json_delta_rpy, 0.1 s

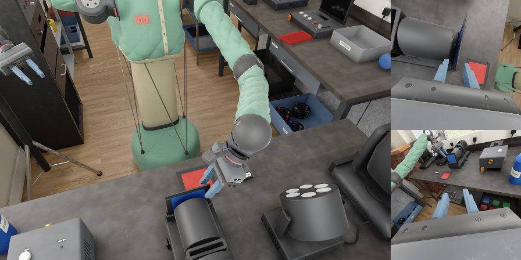R 533 -465 286, 76 53 -38, 54 -83 -10, 34. L 1031 -37 163, -1 -50 -87, -100 1 0, 34. Camera 1395 -175 788, -67 20 -72, 30 95 -2

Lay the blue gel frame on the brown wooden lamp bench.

{"right": {"position": {"x": 0.0, "y": 0.1, "z": 0.0}}, "left": {"position": {"x": 0.0, "y": 0.1, "z": 0.0}, "grip": 0.00}}
